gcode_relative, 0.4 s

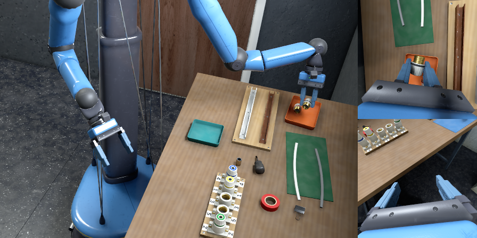R 362 -143 880, 71 28 -65, 40 -92 3, 94. L 316 656 906, 35 -16 -92, -72 -67 -16, 33. Base. Camera 1441 -435 1959, -70 33 -63, 37 93 8

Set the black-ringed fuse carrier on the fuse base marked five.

T2 G91 G1 X47.1 Y-74.5 Z19.2 A13.5 B-0.2 C-9.4 S0.0
